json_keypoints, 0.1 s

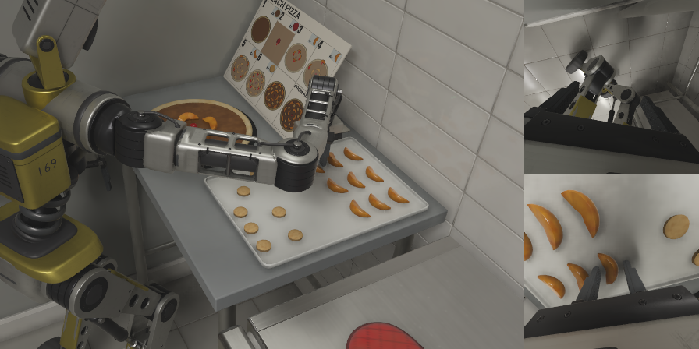R 450 -415 879, 0 0 -100, -80 59 0, 40. L 212 164 682, -6 -23 -97, 59 -79 16, 110. Base. Camera -603 -869 1722, 68 39 -62, 52 -85 4
{"right": {"points": [449.5, -414.9, 998.6, 473.7, -432.9, 878.6, 425.3, -397.2, 878.5]}, "left": {"points": [218.4, 191.7, 798.2, 249.9, 112.1, 692.0, 173.5, 215.2, 671.5]}, "base": [0.0, 0.0, 0.000]}

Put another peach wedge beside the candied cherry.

{"right": {"points": [449.4, -414.9, 998.8, 464.8, -426.4, 878.9, 434.1, -403.7, 878.8]}, "left": {"points": [218.3, 191.7, 798.2, 249.9, 112.1, 691.9, 173.4, 215.2, 671.5]}, "base": [-0.2, 0.0, 0.000]}
